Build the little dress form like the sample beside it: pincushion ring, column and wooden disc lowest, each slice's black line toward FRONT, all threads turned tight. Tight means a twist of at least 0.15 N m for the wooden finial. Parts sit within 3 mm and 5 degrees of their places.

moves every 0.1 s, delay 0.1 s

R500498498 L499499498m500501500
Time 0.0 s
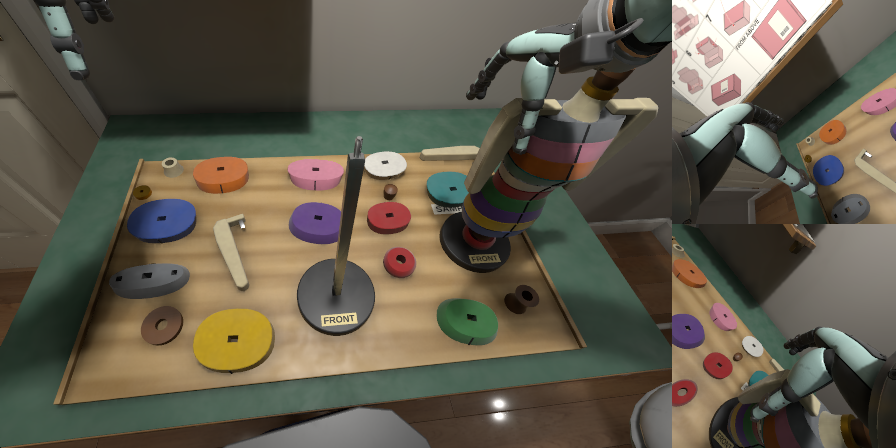C557 R550556327500600500476500597081t513490603i518589604m503589605e621536279 L448537322500600500524500403081t513510603i518411604m503410605e393522266 E486543

R502493498 L500501504500502499500t500495501i500505501m500505500
R506484499 L502505515501506497500
R509473501 L504510523501511495500i500505501m500505500
R512463502501500500500 L505514528501516493500t500495501m500501500
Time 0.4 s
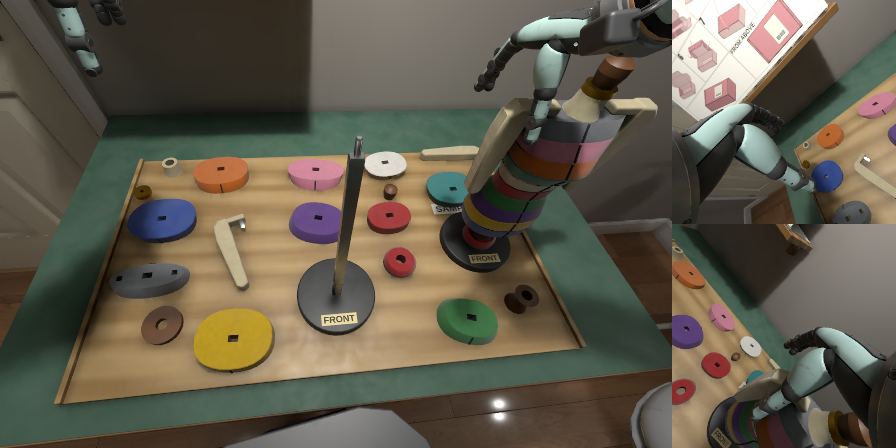C557 R552551327500600500476500597081t513490603i518589604m503589605e622535278 L449539327503600500517500402078t513506604i518416605m503415605e394526268 E486543

R514455502502499500500 L505518528501520491500t500487502i500508502m500503501
R515450502504498501500e496492503 L505522526501523490500t500497500i500501500m500501500
R516449501505497501500 L506524523500523489500t500492501i500505501m500504500
R518451500507497501500 L507525520499522490500t500486501i500509501m500506500e515541510
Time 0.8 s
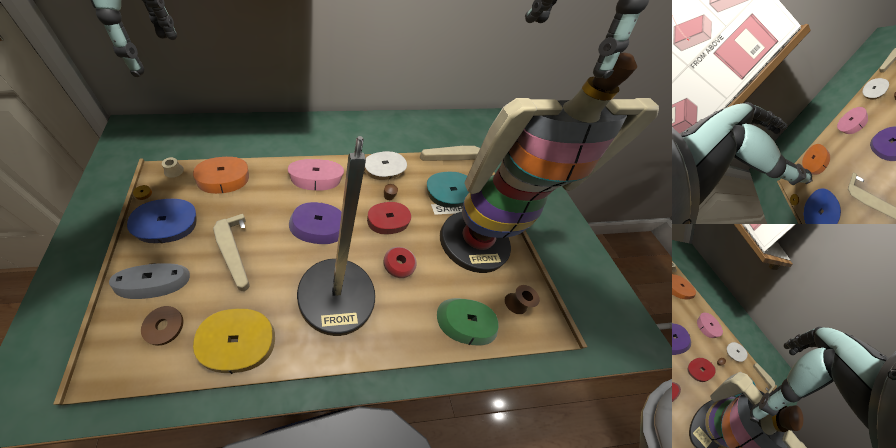C557 R558531329498600504474496597081t513490603i518589604m503589605e621529276 L452548339516599497486499401067t513498605i518420606m504417606e397544274 E486543

R520460498508496502500 L507524515499520491500t500502500i500498500m500501500
R521471495508496503500e507499486 L508522510499517493500t500509499i500495499m500498500
R519479494507497502500e506501488 L507517507499513495500t500512498i500493498
R515486494 L505513504499509496500
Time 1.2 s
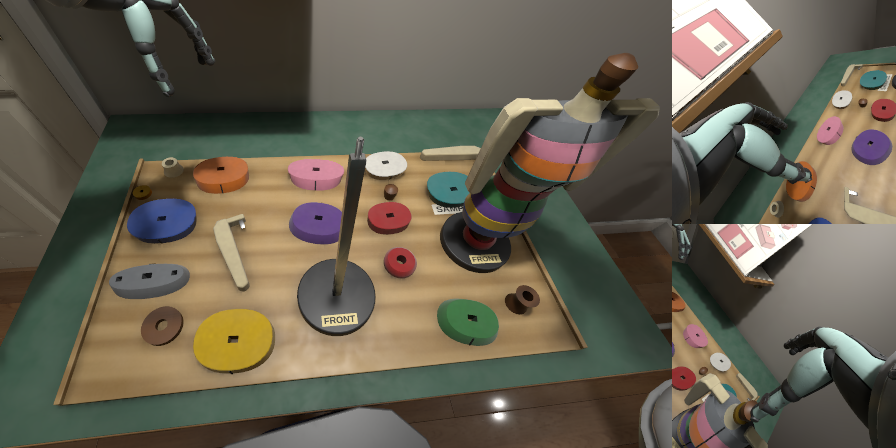C557 R567516328494599515469484594081t513490603i518589604m503589605e622527272 L456559346526596488459500409067t513499606i518420606m504419606e403558278 E486543

R508493496 L503508502499505498500i500499499
R502497498 L500503500500502499500
L499499499
hold
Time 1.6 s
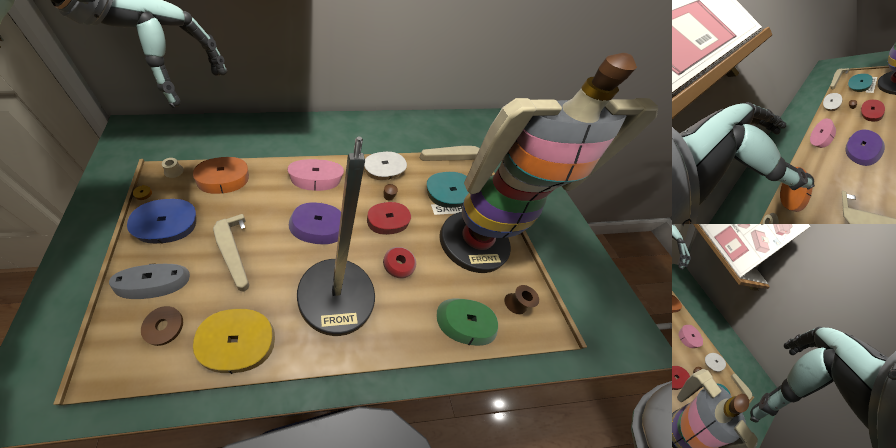C557 R570513328494599516468483593081t513490603i518589604m503589605e623527270 L457562347529595485452500412072t513503604i518419605m504418605e405561278 E486543

hold
hold
hold
R499498497 L498497498
L498497497
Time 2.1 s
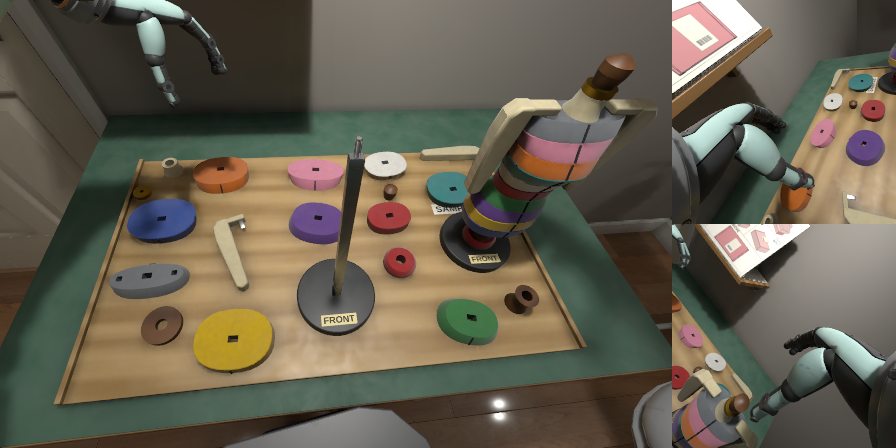C557 R570513328494599516468483593081t513490603i518589604m503589605e623527271 L457562347529595485452501412072t513503604i518419605m504418605e405561279 E486543

hold
hold
hold
B498501496
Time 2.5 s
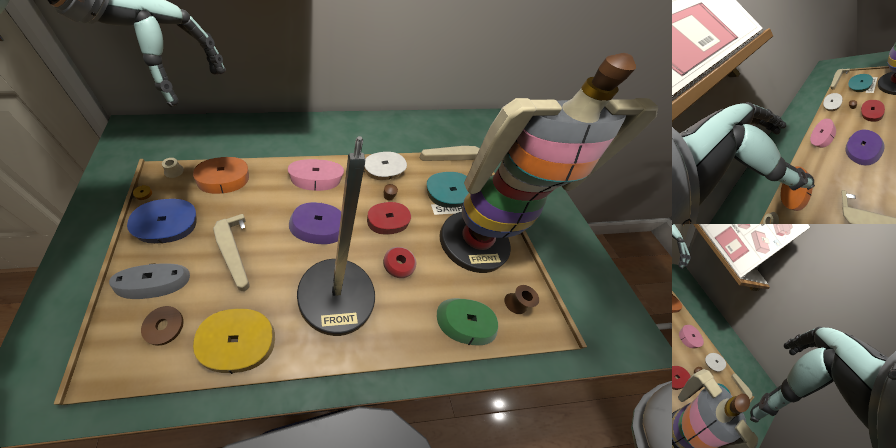C557 R570513327494599516468483593081t513490603i518589604m503589605e623526270 L457562347529595485453501412072t513503604i518419605m504418605e405561278 E486543

B492503484
B485507466
B478510451
B474512443
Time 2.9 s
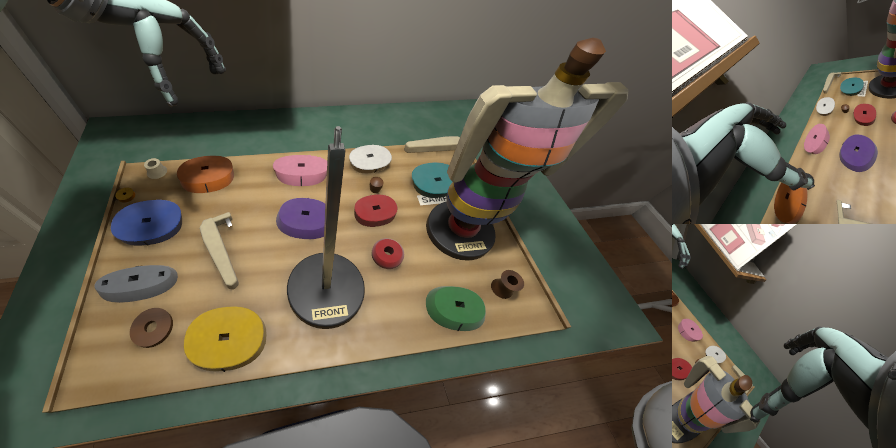C557 R570513327494599516468483593081t513490603i518589604m503589605e622526272 L457562346529595485452500412072t513503604i518419605m504418605e404560276 E486543

B473513442
B476512447
B482509459
L498501503499500500500 B490504477
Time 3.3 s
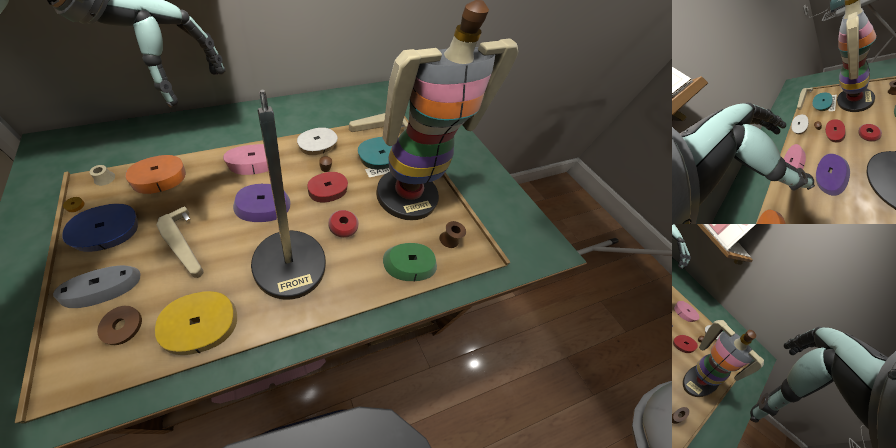C556 R569513328494598517468482593081t513490603i518589604m503589605e622526275 L457561347528595486452501412072t513503604i518419605m504418605e403561279 E486543

B495502489
B495502483
B490504466
B485506450
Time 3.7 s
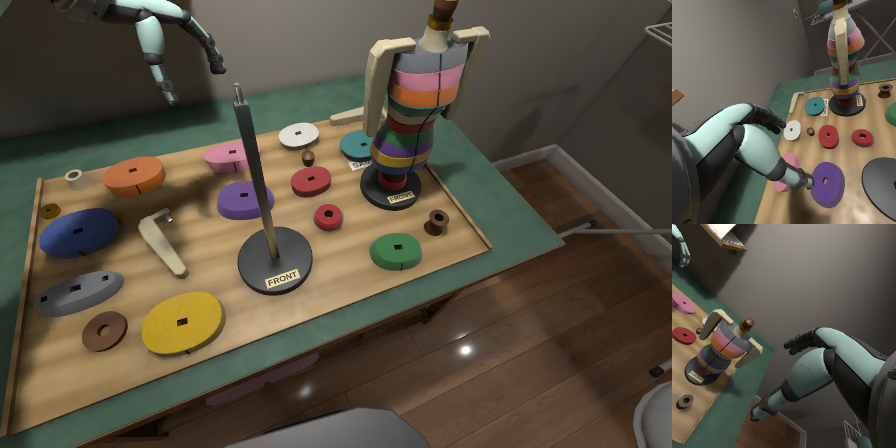C557 R570514328494599516468483593081t513490603i518589604m503589605e623526271 L457562347528595484452499412072t513503604i518419605m504418605e405560277 E486543

B483508442
R501498493501500500500 B483508442
R499500499 B484506449
B488505462
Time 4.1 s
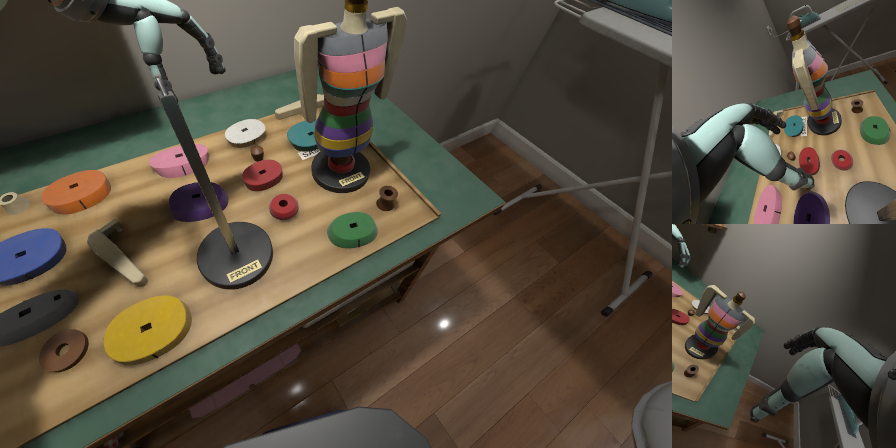C556 R570513327494598517468482593081t513490603i518589604m503589605e621527275 L457561347528595485452500412072t513503604i518419605m504418605e403560278 E486543

B494503479
hold
hold
hold
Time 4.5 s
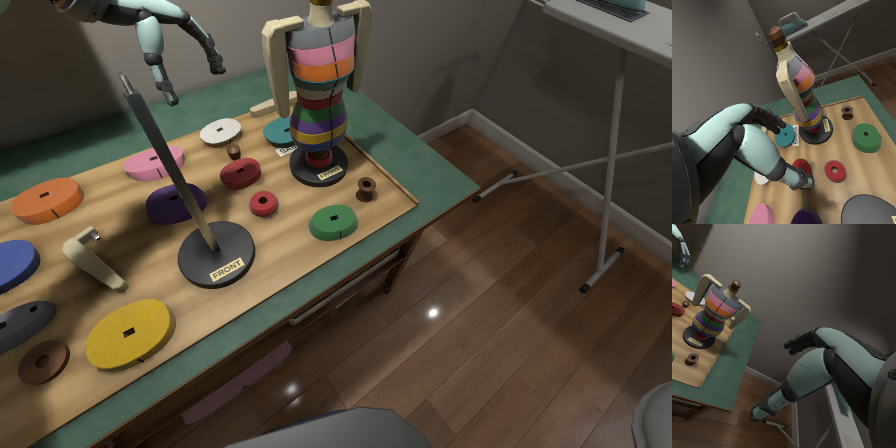C557 R570513328494598517468483593081t513490603i518589604m503589605e623527271 L457562347528595485452500412072t513503604i518419605m504418605e405560279 E486543

L500497497
hold
hold
hold
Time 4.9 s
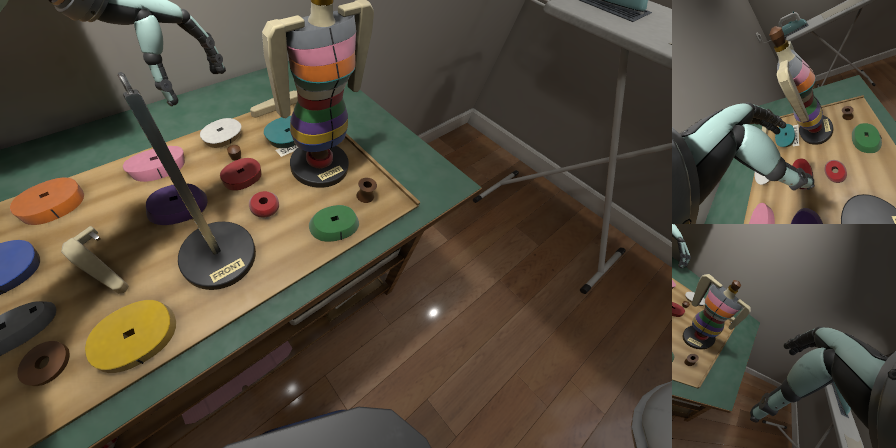C557 R570513327494598517468482593081t513490603i518589604m503589605e623527271 L457561347528595485453500412072t513503604i518419605m504418605e405560279 E486543

hold
L502506501499504498500
L506515502498508497500
L510527504497513496500
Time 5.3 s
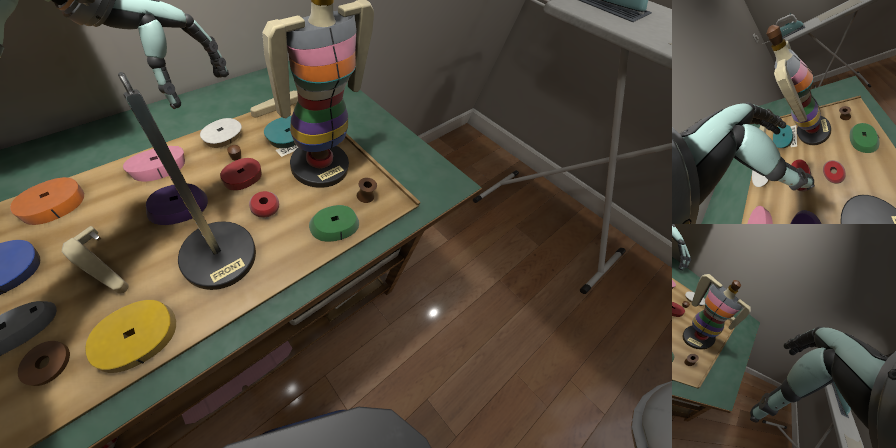C557 R570513327494598516468483593081t513490603i518589604m503589605e623527271 L458564347529594482449500414072t513503604i518419605m504418605e406561279 E486543

L514537504497516494500
L516545502496516494500
L516550500496515495500
L516550497496513496500
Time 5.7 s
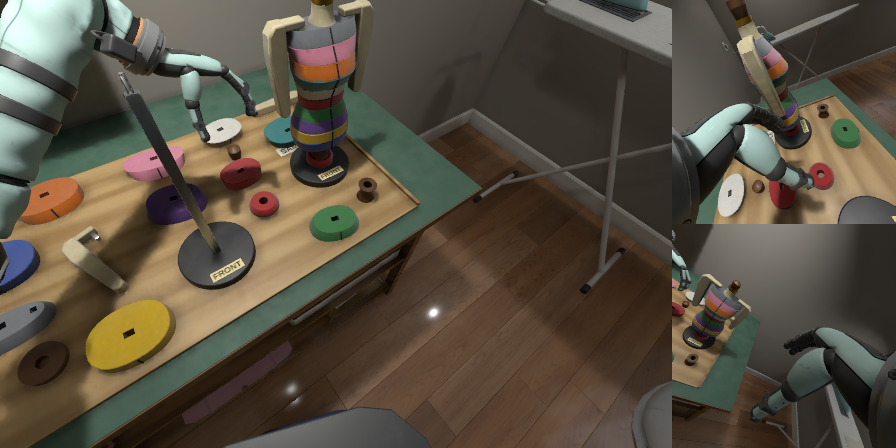C557 R570513327494598516468483593081t513490603i518589604m503589605e623527270 L465582349531590470430500428072t513503604i518419605m504418605e414568281 E486543

L514547495497511497500
L510539494498508498500
L507531494499505499500
L504523495499503499500
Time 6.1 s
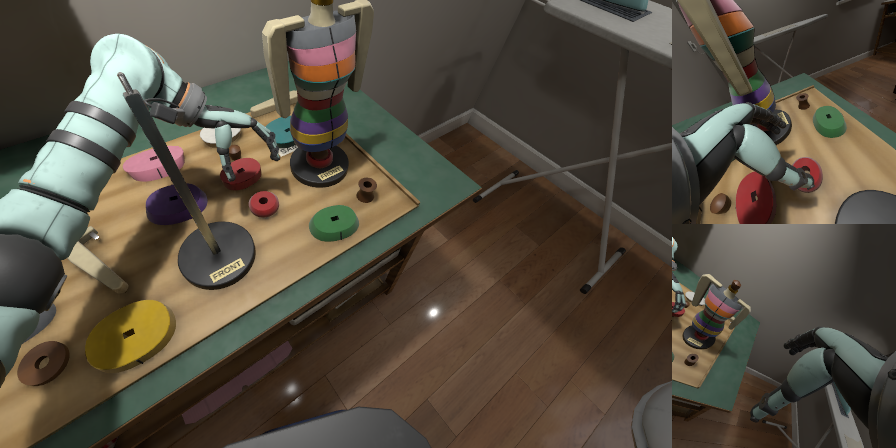C557 R570513327494598516468483593081t513490603i518589604m503589605e623526270 L470601347530587461420500440072t513503604i518419605m504418605e422576281 E486543

L502517497
L501508498500501500500
hold
hold
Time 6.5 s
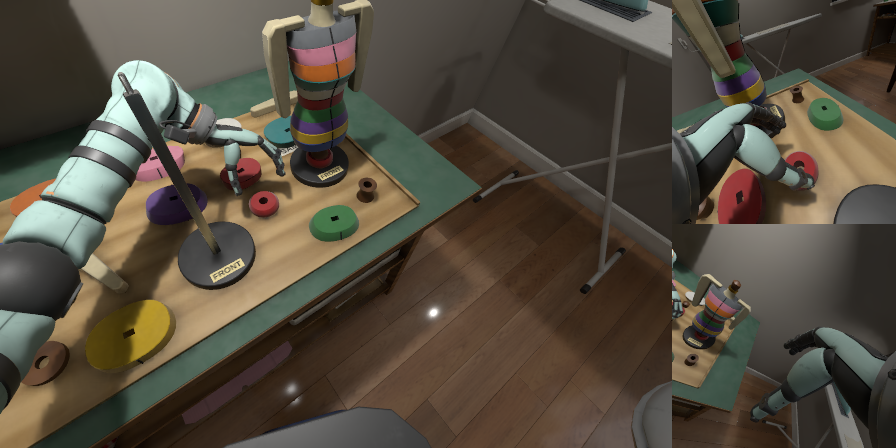C557 R570513327494598516468483593081t513490603i518589604m503589605e623526270 L471608346529586459419500442072t513503604i518419605m504418605e425579281 E486543

L499507498
L499517497
L499523497
L499525498
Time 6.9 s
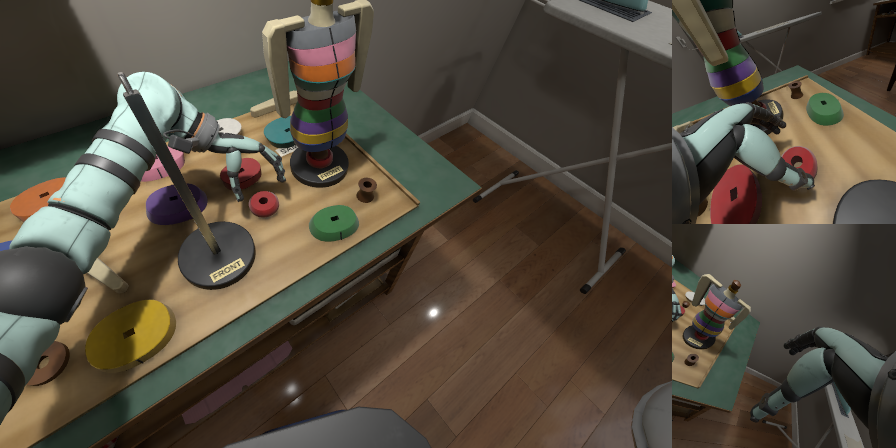C557 R570513327494598516468483593081t513490603i518589604m503589605e623527270 L471613346529586459419500442072t513503604i518419605m504418605e425580280 E486543

L500520498
L499513498
L500506498
hold
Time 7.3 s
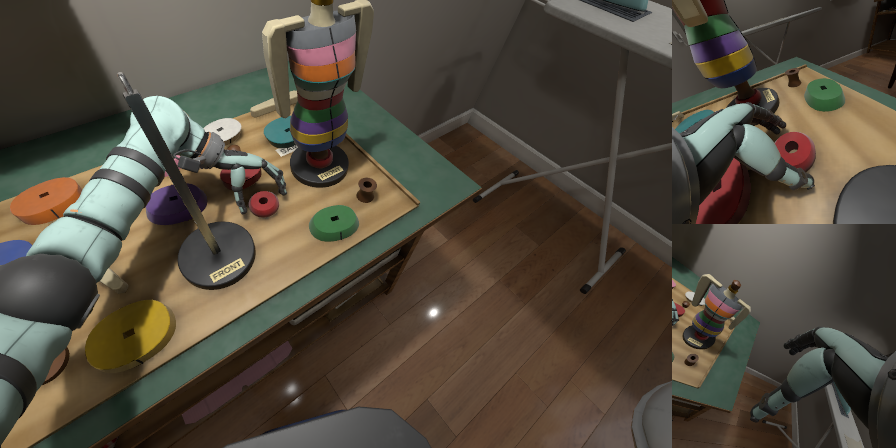C557 R570513327494598516468483593081t513490603i518589604m503589605e623526270 L471622346529586459419500442072t513503604i518419605m504418605e428583280 E486543

hold
L499498498
Lt500497500i500503500m500502500
L499499498t500495500i500506500m500505500
L499500498501500500500t500495500
Lt500495500i500506500m500505500
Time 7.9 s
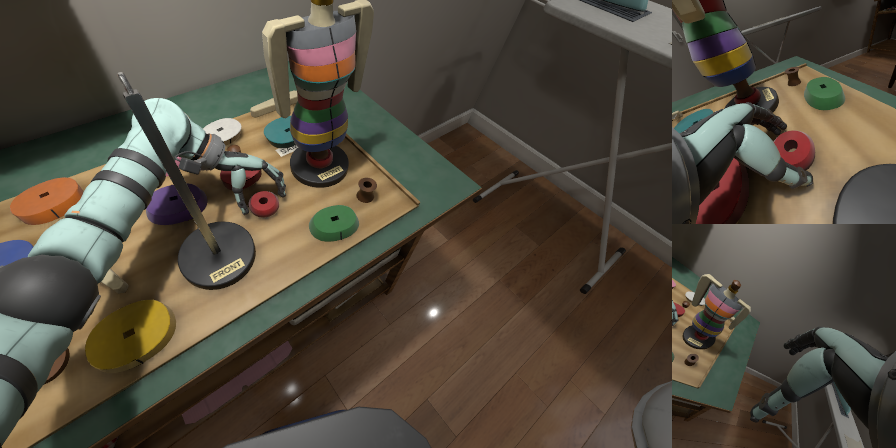C557 R570513327494598516468483593081t513490603i518589604m503589605e623526270 L471622346529587459419500442065t513500605i518423605m504421605e428583279 E486543

Lt500495500i500506500m500505500
Lt500495500i500506500m500505500
Lt500495500i500505500m500505500
Lt500501500i500501500m500505500
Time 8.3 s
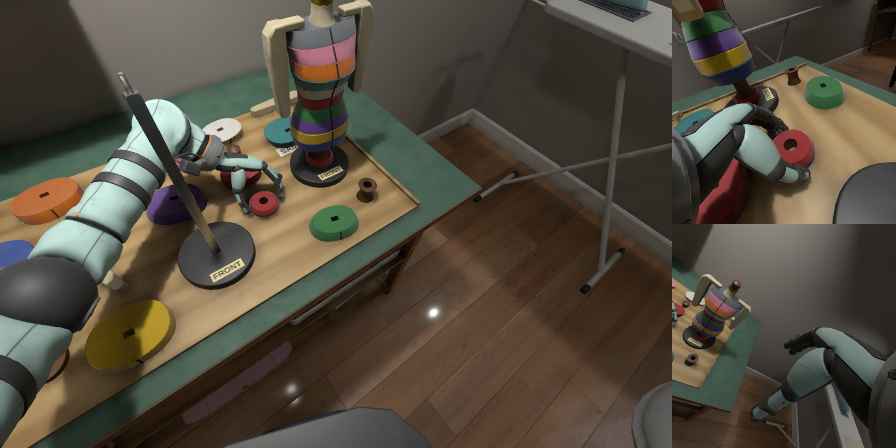C557 R570513327494598516468483593081t513490603i518589604m503589605e623526270 L471623345529587460419500442055t513495604i518428605m504427605e428583279 E486543

Lt500501500m500505500
Lt500499500m500500499
Lt500492500i500504500m500500499
Lt500486500i500507500m500502500
Lt501484499i500510499m500504499
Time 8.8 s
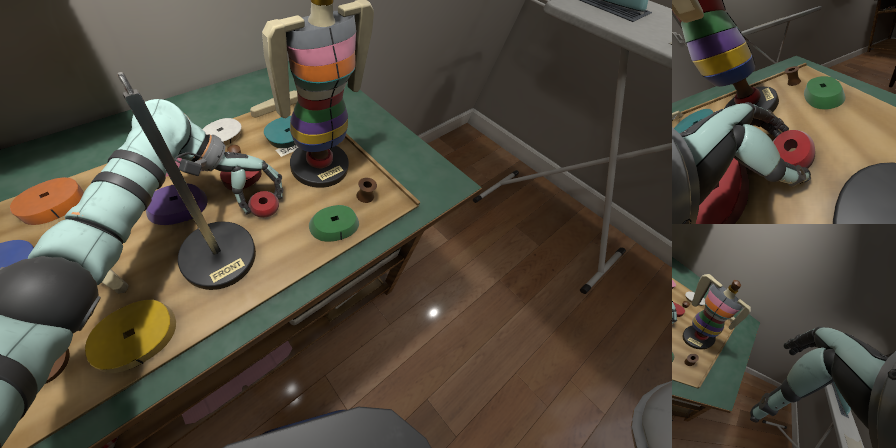C557 R570513327494598516468483593081t513490603i518589604m503589605e623526270 L471622346529587460419500442054t513495604i518429605m504429605e428583279 E486543

Lt501486499m500505499
Lt501486499i499511499m500506499
L499496499m500505500
L499487498
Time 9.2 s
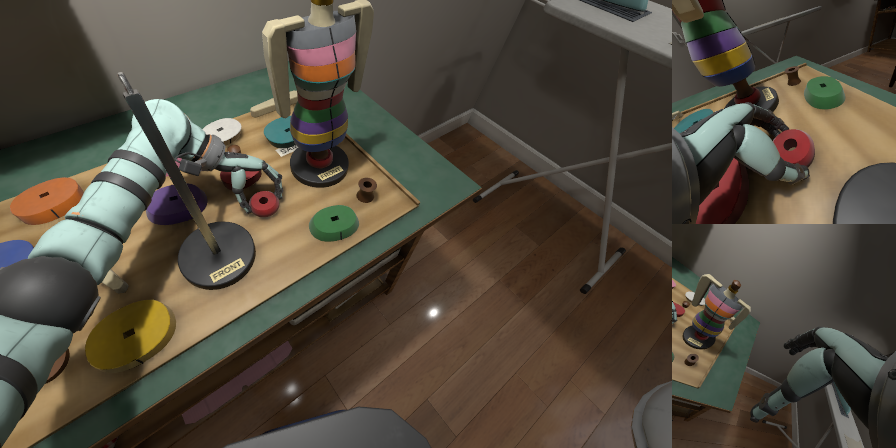C557 R570513327494598516468483593081t513490603i518589604m503589605e623526270 L471623346529587460419500442051t513494605i518430605m503430605e428583279 E486543

L498476498
L492466499500498500500
L484458501500495500500
L476454501500491500500
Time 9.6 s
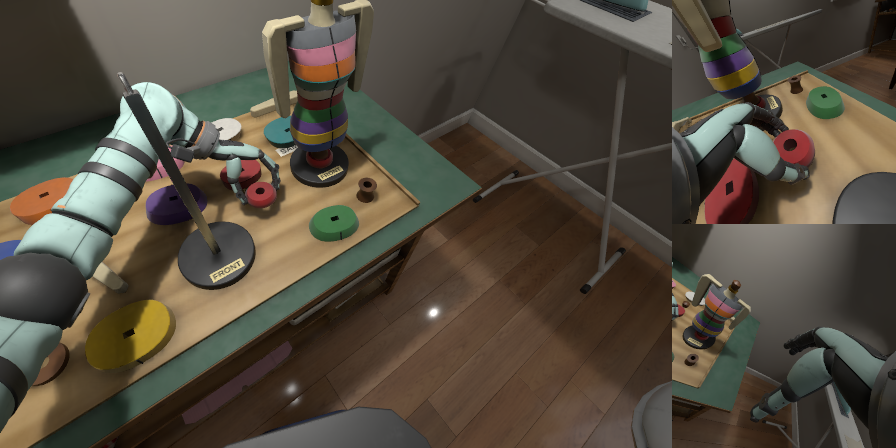C557 R570513327494598516468483593081t513490603i518589604m503589605e623526270 L470613346529587460420500441051t513494605i517430605m503430605e424582279 E486543

L469452501500488500500
L466451501500487499500
L466451501499487499500
L466451500499486500500
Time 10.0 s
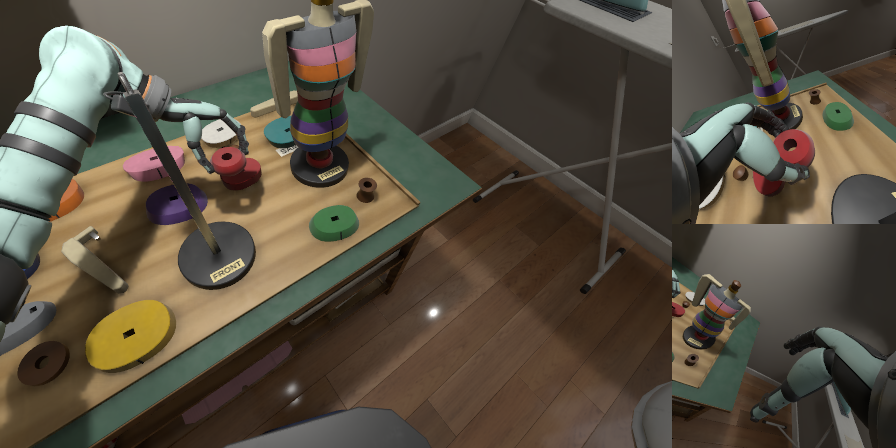C557 R570513327494598516468483593081t513490603i518589604m503589605e623527270 L458593347535587466431500428051t513494605i517430605m503430605e413576278 E486543

L467450499500486500500
L468449497500486500500
L470449496500485500500
L472448494500484499500e483476493
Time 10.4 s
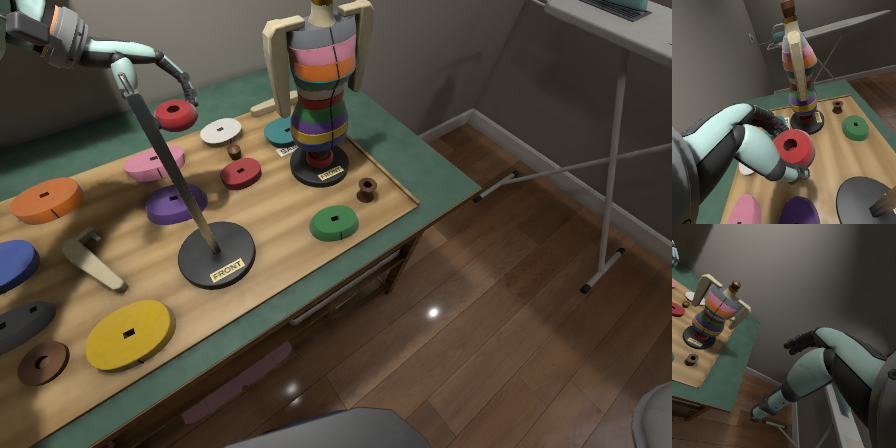C557 R570513327494598516468483593081t513490603i518589604m503589605e623527270 L443572348542587474448500415051t513494605i517430605m503430605e402566275 E486543

L474447492500483499500e484475493
L478446489500482500500e484472491
L483445486500481500500e485470490
L489444482500480500500
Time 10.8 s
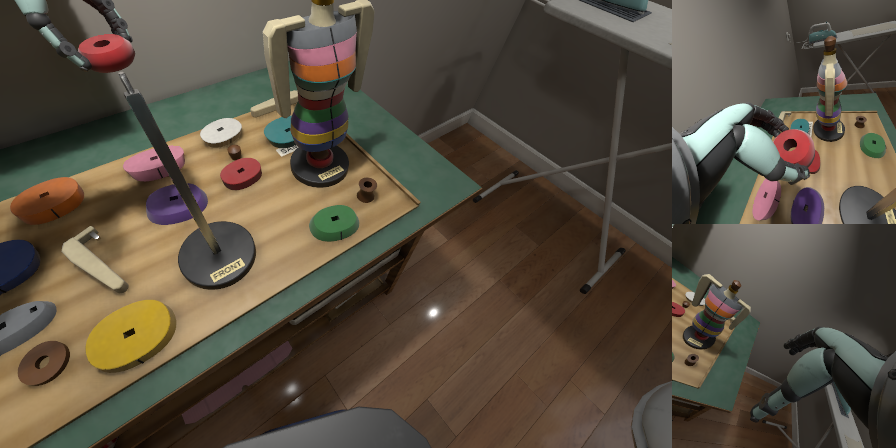C557 R570513327494598516468483593081t513490603i518589604m503589605e623527270 L433549345548587486472500404051t513494605i517430605m503430605e393554271 E486543

L496446478500478500500
L508450472500477500500
L519457467500479500500
L531470464500483499500
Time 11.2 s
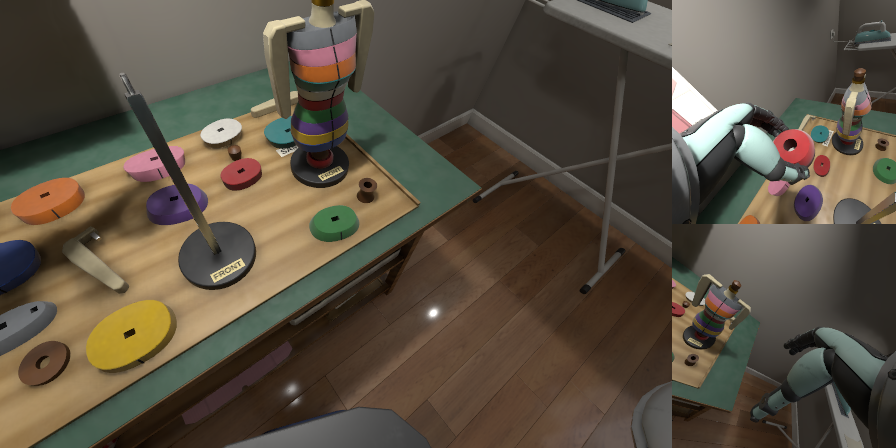C557 R570513328494598516468483593081t513490603i518589604m503589605e623527271 L431526337549587502505500400051t513494605i517430605m503430605e387539264 E486543

L539486464500488499500e499480493
L539504469
L535519475499499499500
L525527482
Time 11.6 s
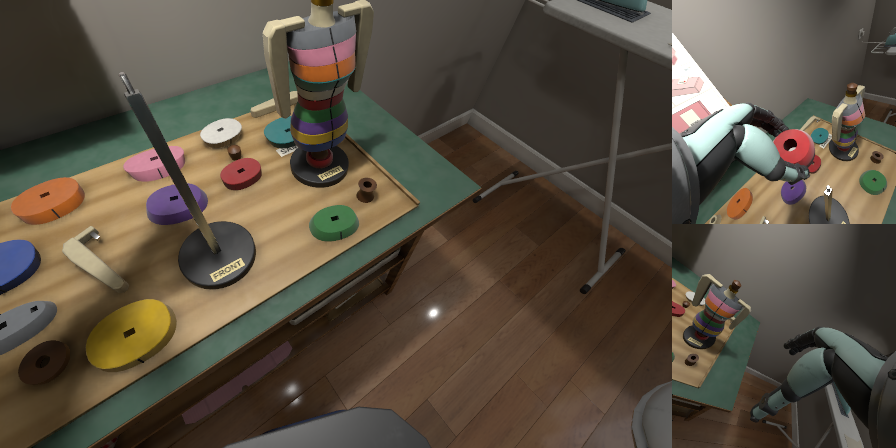C557 R570513328494598516468483593081t513490603i518589604m503589605e623527271 L446520323548587512524501403051t513494605i517430605m503430605e385530260 E486543

L514529489
L506524495
L502517498
L500508499
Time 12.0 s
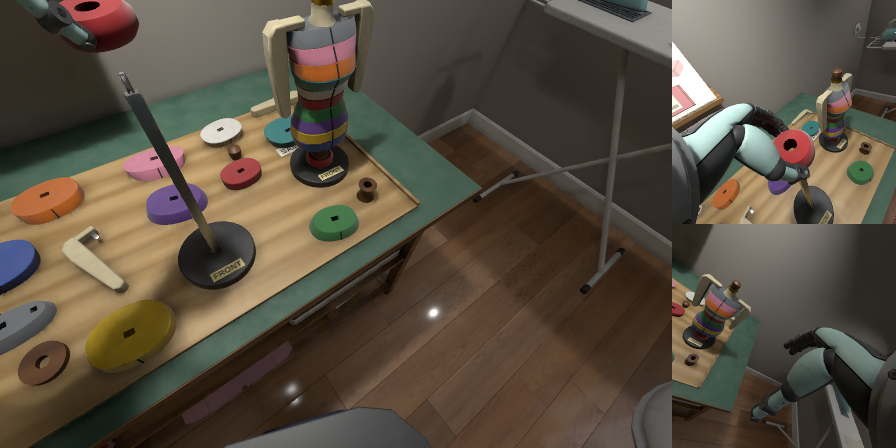C557 R570513328494598516468483593081t513490603i518589604m503589605e623527271 L454532318548587512524500403051t513494605i517430605m503430605e383534259 E486543

hold
L500499498
hold
L499499499500500501500
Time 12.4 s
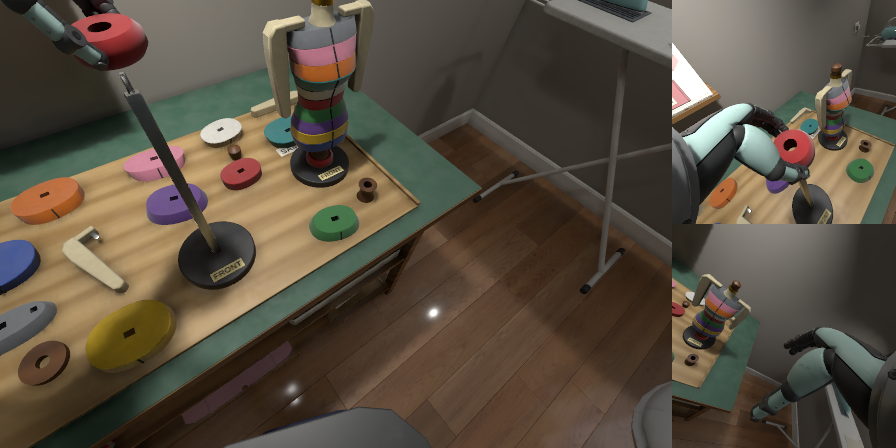C557 R570513328494598516468483593081t513490603i518589604m503589605e623527271 L454534318549587511523500403051t513494605i517430605m503430605e383536259 E486543

L499504499500500502500e502506504
L499509498500500504500
L499512498
L499512499t500486499i500510500
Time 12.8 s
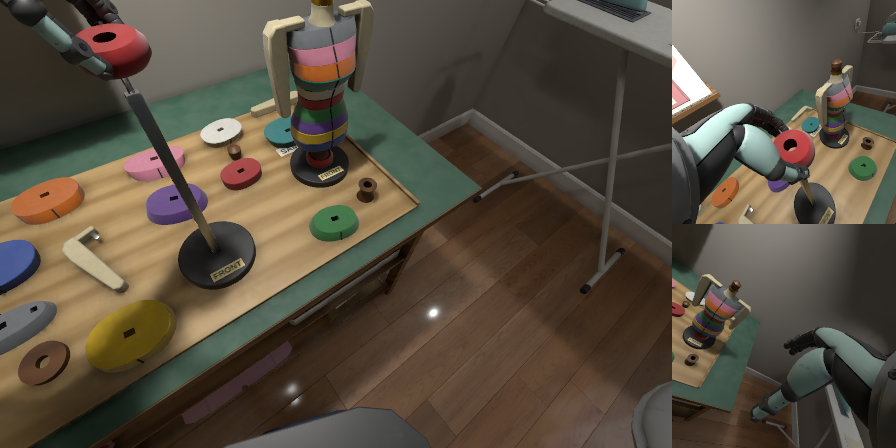C557 R570513328494598516468483593081t513490603i518589604m503589605e623527271 L454537317546588511523500403051t513494605i517430605m503430605e383537259 E486543

L500507498
hold
hold
L499498499
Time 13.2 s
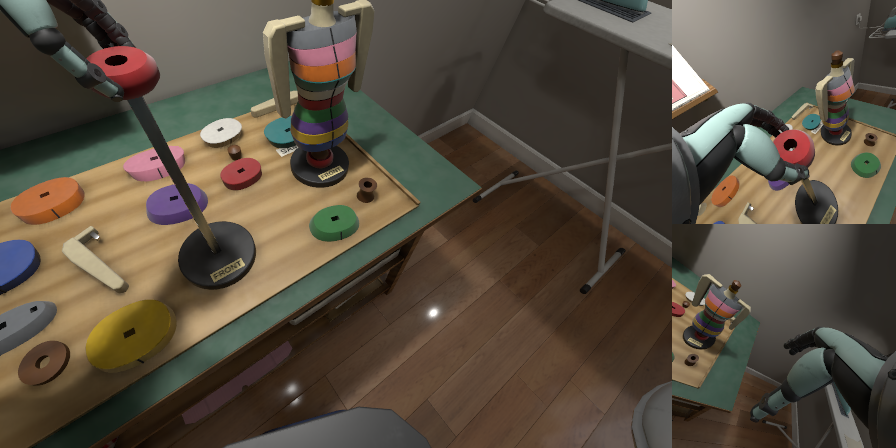C557 R570513328494598517468483593081t513490603i518589604m503589605e623527271 L454540317545589511523501403051t512494605i518430606m503430605e382539259 E486543

hold
L499501499500500499500
L499504499500500498500
L499507499
L499511499
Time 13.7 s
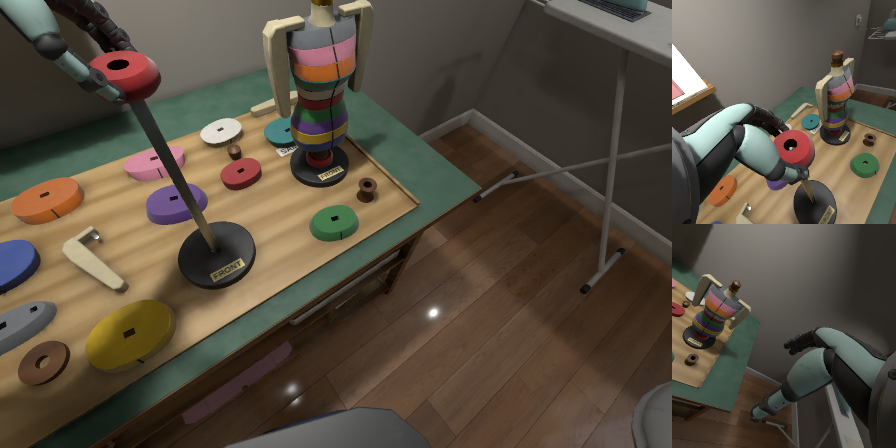C557 R570513328494598516468483593081t513490603i518589604m503589605e623527271 L454542318546588511523500403051t512494605i518430606m503430605e382540258 E486543

L500517498
L500524498
L499534499e496530496
L499544499
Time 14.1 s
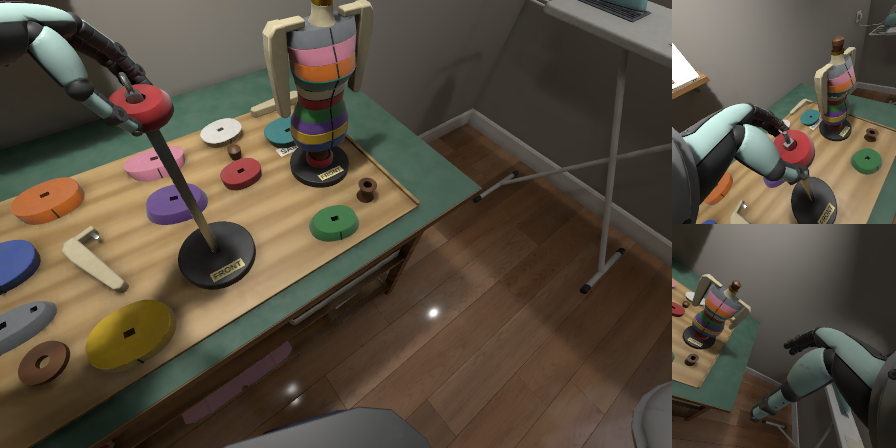C557 R570513328494598516468483593081t513490603i518589604m503589605e623527271 L454552318547588511523500403051t512494605i518430606m503430605e380545257 E486543

L500550499
L500552499
L500553499
L500554499e504544486
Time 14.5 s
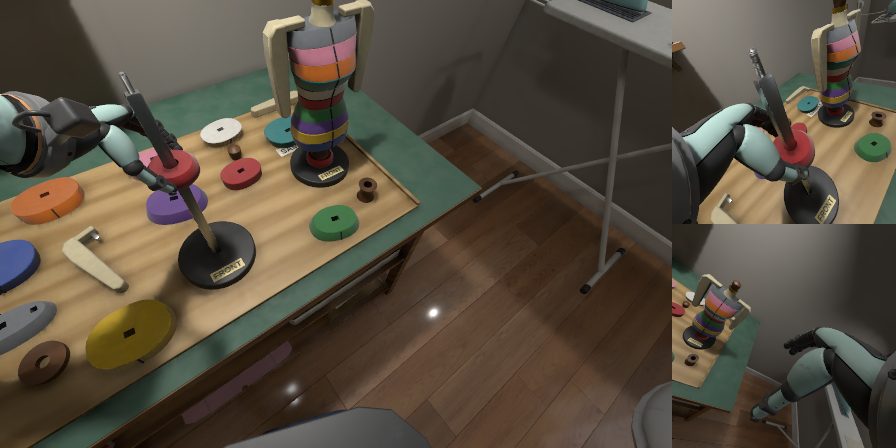C557 R570513328494598516468483593081t513490603i518589604m503589605e623527271 L454571318547588511523500403051t512494605i518430606m503430605e379561254 E486543

L500554499
L500554499
L500551499
L500548499
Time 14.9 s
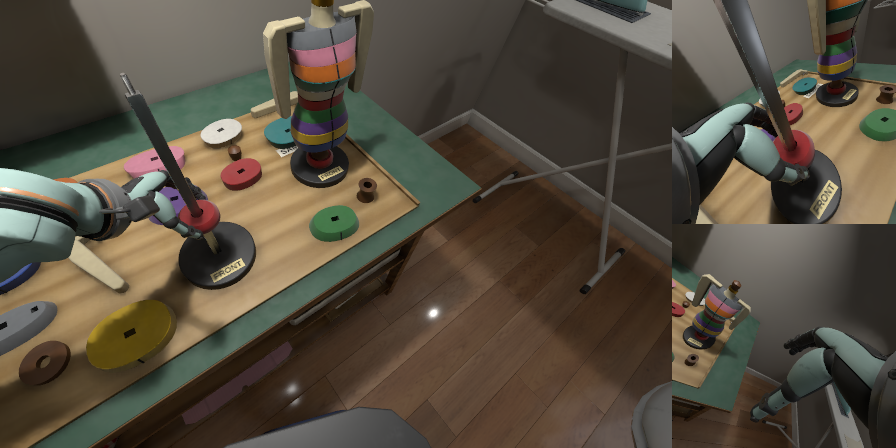C556 R570513328494598516468483593081t513490603i518589604m503589605e623527271 L454599318547588511523500403051t512494605i518430606m503430605e381579247 E486543

L499539499
L499531499
L500522499
L500515499t502485499i499509499
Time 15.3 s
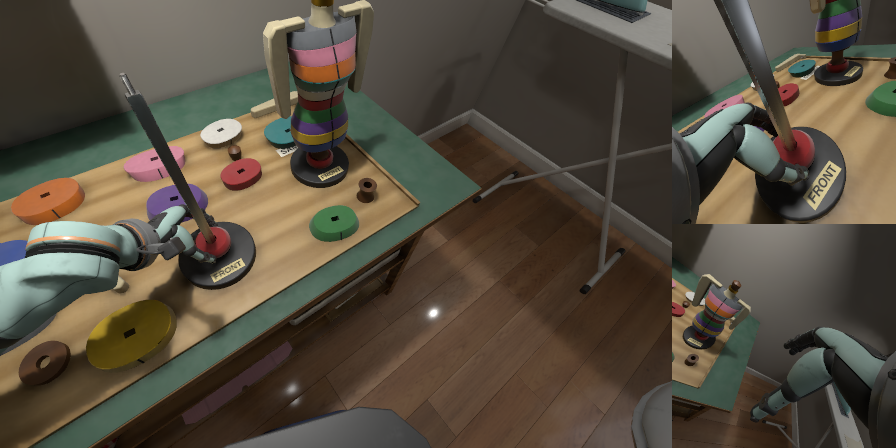C556 R570513328494598516468483593081t513490603i518589604m503589605e623527271 L454616318547588511523500403051t512494605i518430606m503430605e384590240 E486543

L500507499
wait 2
Lt501493500i500505500m500502500
L499498499t499500500i500501500m500501500
Lt500501500i500499500m500499500
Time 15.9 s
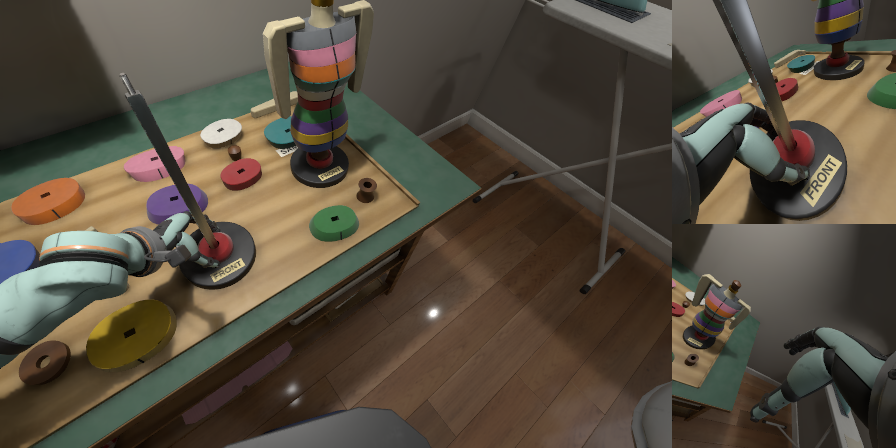C556 R570514328494598516468483593081t513490603i518589604m503589605e623527271 L454619318546588511523500403053t513495605i518430606m503430605e385593239 E486543

Lt500501500i500498500m500498500
L500497499t500501500i500497500m500497500
L499496499t500502500i500497500m500497500
L495490498t500507500i500493500m500491500
L491482497t500505500i500493500
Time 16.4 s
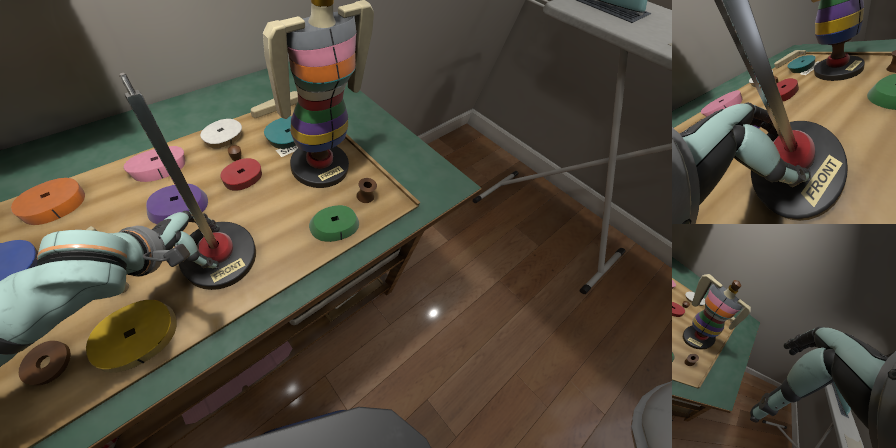C556 R570513328494598517468483593081t513490603i518589604m503589605e623527271 L453618318546588511523500403057t512497605i518427606m503427605e385592239 E486543

L488477496m500495500
L487475495
L489479496
L493484497
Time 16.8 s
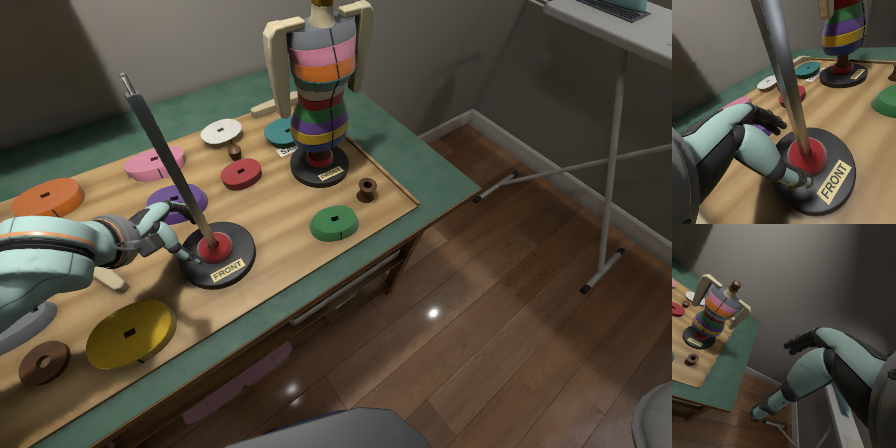C556 R570513328494598517468483593081t513490603i518589604m503589605e623527271 L450611317547588511523500403069t512502605i518420606m503420606e380586238 E486543

L497491498
hold
hold
L499499499
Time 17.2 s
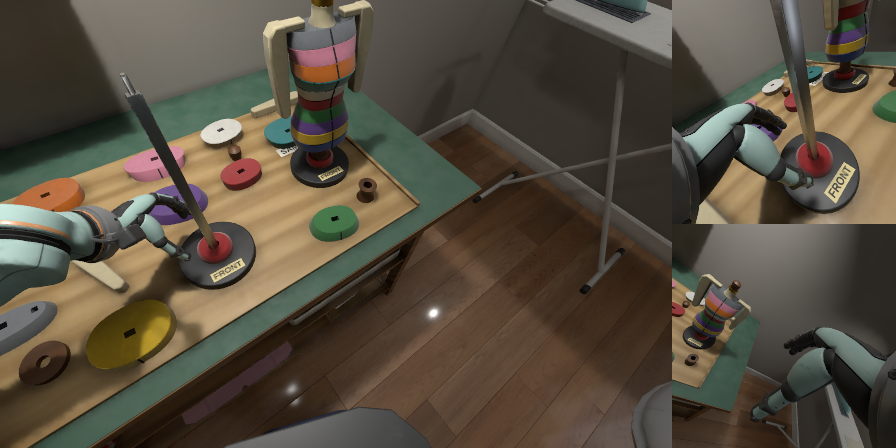C556 R570513328494598516468483593081t513490603i518589604m503589605e623527271 L447606316546588511523500403069t512502604i518420606m503420606e379583238 E486543

R499500499t500502501i500498501m500497500 L498497498
R493506502t500508501i500492501m500492500 L494489496
R486515506t500511501i500489501m500488500 L489480493
R479526510499500502500t500513500i500488500m500488500 L484472490501500501500
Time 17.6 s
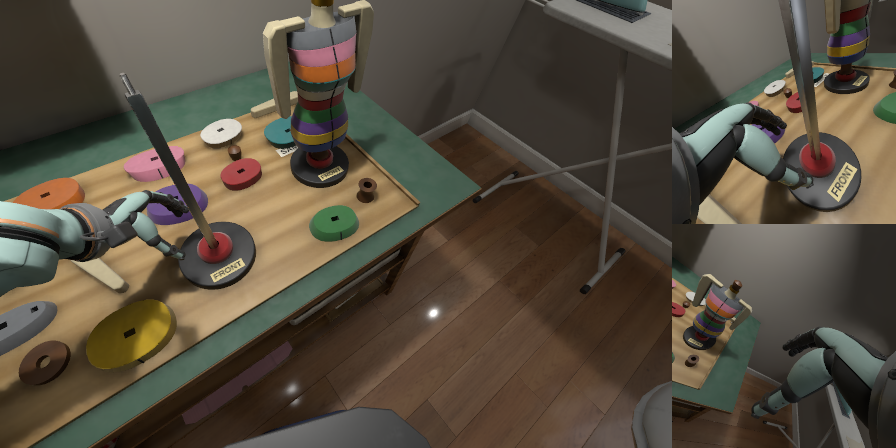C556 R567516329494598517468483593076t513495604i518583606m503584605e623527271 L445603315546588511523500403069t512502604i518420606m503420606e377581237 E486543

R474535512497500504500t500504500i500499500m500499500e496520519 L480466487501501503500
R471541512496500506500t500516500i500491500m500495500e495525521 L476459485500501504500
R470546512495500507500t500503500i500496500e494529521 L474454484500501505500
R471548512494500508500t500512500i500493500e492534522 L473452484501501507500
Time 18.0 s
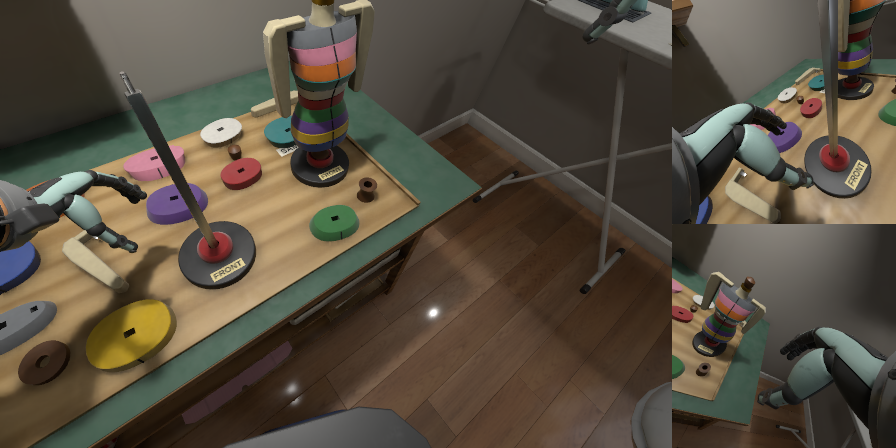C557 R557530334489599513469485594059t513505605i518576606m503578605e622534278 L437589310543589512523502403069t512502604i518420606m503420606e371567231 E486543

R472549512494501510500t500496500i500501500m500498500e490539521 L473451483501501508500
R473550512494501510500e488543519 L473451483501501509500
R474551513493501510500e486545517 L474452483501501511500
R474550516494501510500e484546514 L473452483501501512500
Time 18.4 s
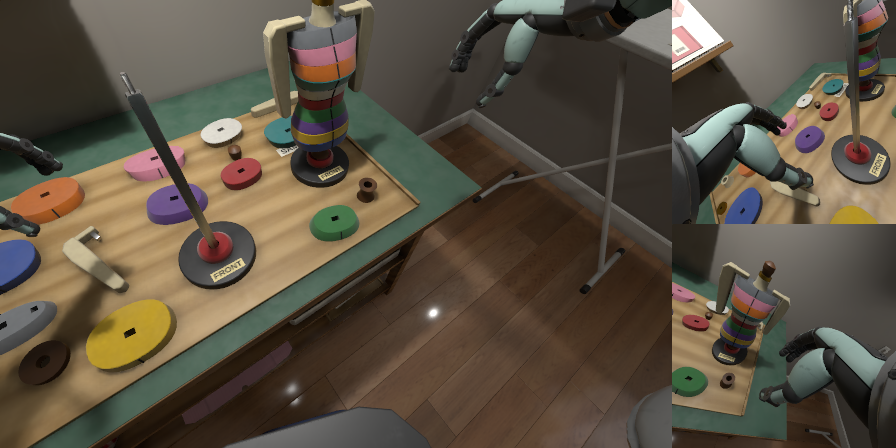C557 R543555340474597502472491596053t513507605i518572606m503573605e618551287 L423566303530594513521507402069t512502604i518420606m503420606e367545220 E486543

R475550517495501509500e481547511 L473452483501501512500e508461472
R476550517495501508500e478547508 L473452483501501511500e507475478
R477550517495501508500e477547504 L473452482501501511500e503493489
R479550517495501508500e477544500 L473453482501500510500
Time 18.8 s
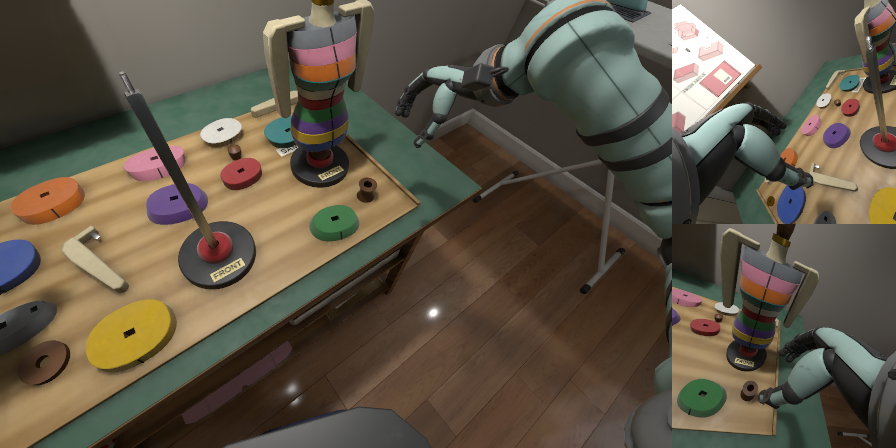C557 R531578348461592494475496597054t513506605i518573606m503573605e610571291 L411545296513598515517512402069t512502604i518420606m503420606e370529208 E486543

R482549516496502507500e478540497 L473454482501500508500
R487543512497502505500e482533494 L473456483501500507500
R492536508498501504500 L475459484501500506500
R497526504 L480465486501499504500
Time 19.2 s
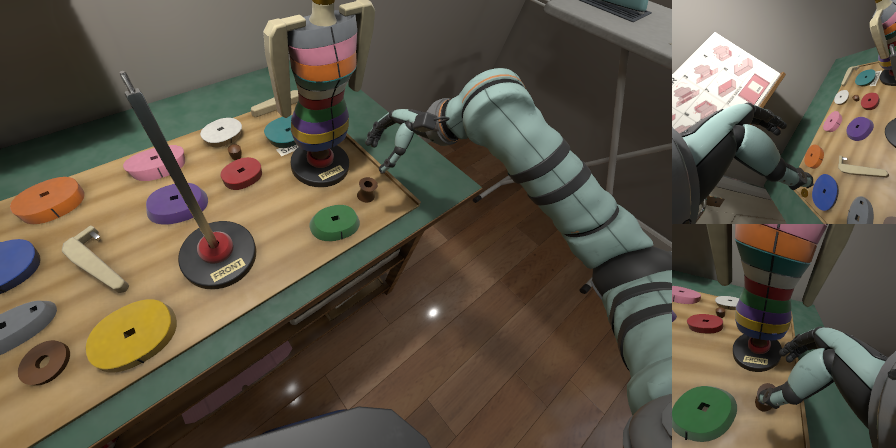C557 R524598354453587488477500597054t513506605i518573606m503573605e602587290 L399526289502599516515516402069t512502604i518420606m503420606e371528206 E486543

R500518501 L485473489501499503500
R501508500 L488479492
L490483493500500502500
R500499499 L494490495
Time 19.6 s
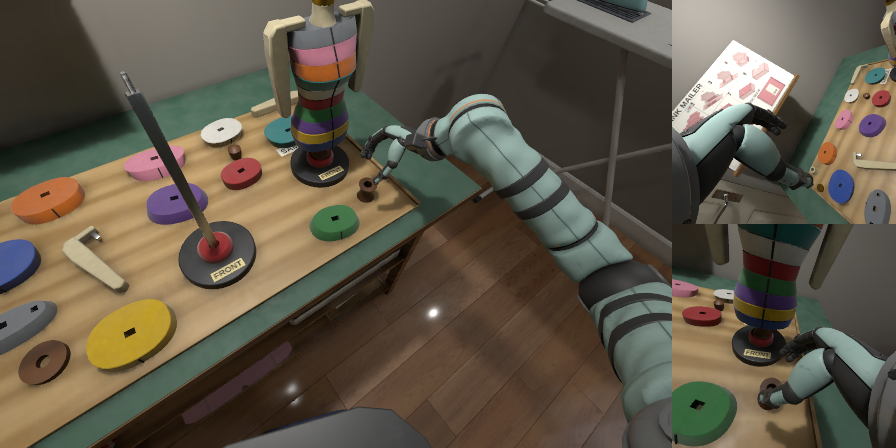C557 R523605355452587489477500597054t513506605i518573606m503573605e600593288 L393515285499598517515517403069t512502604i518420606m503420606e372524204 E486543

hold
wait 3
R501498499
R502497500 L502499499
hold
